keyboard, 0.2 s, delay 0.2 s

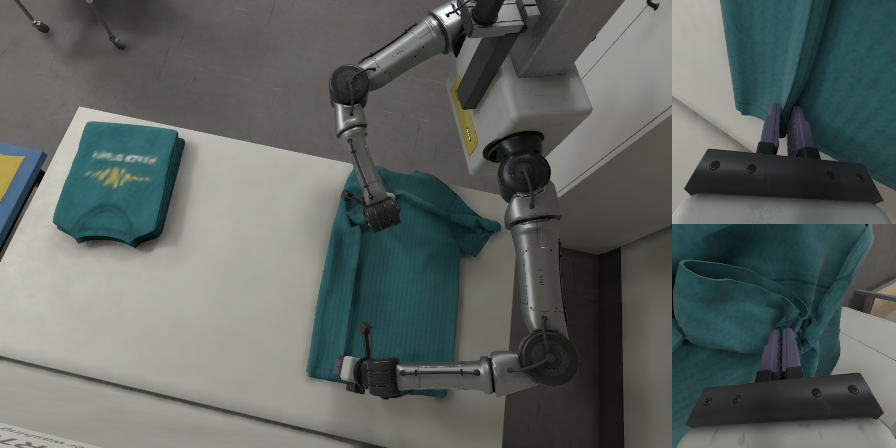R 166 1101 449, 11 87 49, 19 -50 85, 3. L 54 1113 13, -49 87 10, 85 50 -18, 13. Base. Camera 1138, 3 94 34, 100 -3 0

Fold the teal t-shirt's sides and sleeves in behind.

R> z15 L> z4
